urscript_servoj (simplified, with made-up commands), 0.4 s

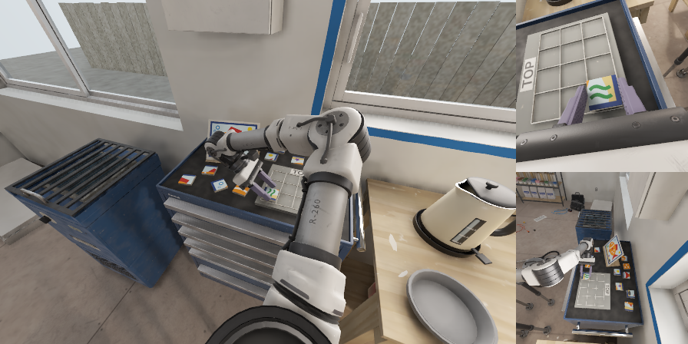R joints 22 115 -114 98 -76 114 168, 690 27 1002, -17 -75 -65, -98 22 0, 49. Torso joints 669. Base. Camera 253 11 1468, 74 9 -66, 13 -99 0
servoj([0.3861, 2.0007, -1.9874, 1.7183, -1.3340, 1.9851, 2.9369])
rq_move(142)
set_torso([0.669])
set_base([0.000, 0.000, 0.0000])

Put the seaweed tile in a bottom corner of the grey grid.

servoj([0.3829, 1.9895, -1.9969, 1.7197, -1.3418, 1.9763, 2.9447])
rq_move(165)
